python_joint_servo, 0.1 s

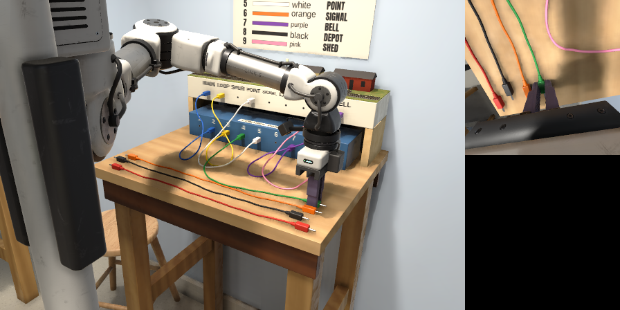R joints -30 99 98 116 -94 -80 4, 632 -198 13, 1 1 -100, 100 2 1, 11. Torso joints 629. Base. Camera -59 -447 407, 77 50 -38, 55 -84 1
arm.servo_j([-0.528, 1.726, 1.704, 2.033, -1.643, -1.394, 0.066])
arm.gripper.move(0.011)
torso.move(0.629)
base.move(0.000, 0.000, 0.000)

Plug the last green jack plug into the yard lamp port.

arm.servo_j([-0.533, 1.741, 1.675, 2.035, -1.669, -1.413, 0.061])
arm.gripper.move(0.000)
